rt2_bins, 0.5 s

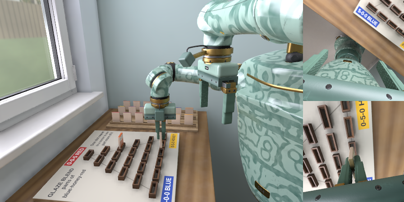R 393 -259 98, 0 0 -100, -94 35 0, 7. L 329 -14 275, 0 0 -100, -7 -100 0, 110. Base. Camera 611 428 466, -25 -92 -31, -96 28 -4

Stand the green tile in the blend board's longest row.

0 128 129 117 127 128 115 254 128 128 128 128 128 128 0 128 128 128
